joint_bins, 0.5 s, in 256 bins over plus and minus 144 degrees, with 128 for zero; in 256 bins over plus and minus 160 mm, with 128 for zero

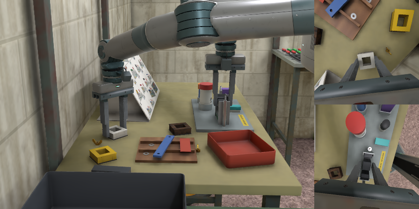R joints 89 25 -102 136 -100 83 21, 384 -78 78, 0 -2 -100, -100 -1 0, 40. L joints 88 8 -110 57 -81 72 3, 745 52 18, 0 0 -100, 70 71 1, 58. Torso joints 739. Base. Camera 562 1195 454, 4 -96 -29, -100 -4 0

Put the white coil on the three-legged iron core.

134 135 132 131 136 129 123 79 128 128 128 128 128 128 128 106 127 128 128 128
